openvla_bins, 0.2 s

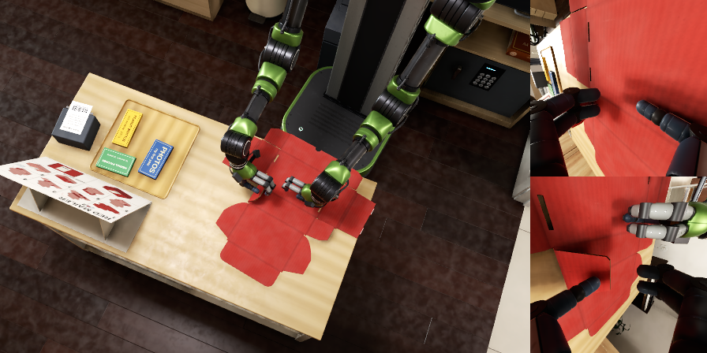R -2 54 1784, 59 67 45, 63 -4 -77, 45, tips 0 -32 130, 12 30 130, -12 30 130. L 91 51 1837, -61 -10 79, 61 58 54, 44, tips 0 31 129, 12 -30 130, -12 -30 130. Base. Camera 2548, 1 -32 -95

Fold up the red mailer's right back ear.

135 136 137 128 128 128 89 128 128 128 128 128 128 128 128 128 128 128 128 128 128 128 119 128 128 128 128 128 128 128 128 128 128 128 128
